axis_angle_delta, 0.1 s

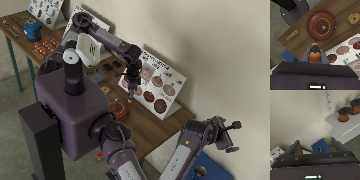R 464 -462 426, 81 -9 -57, -34 -88 -33, 110. L 465 115 207, 2 -1 -100, 62 79 0, 31. Base. Camera -334 -700 1266, 53 52 -67, 75 -65 9

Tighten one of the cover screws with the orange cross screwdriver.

right position: 0.0 0.0 0.0
left position: -0.2 0.0 -0.3; rotation: 0.00 0.00 -1.00 26.5; gripper: 2.2
base: 0.0 0.0 0.0
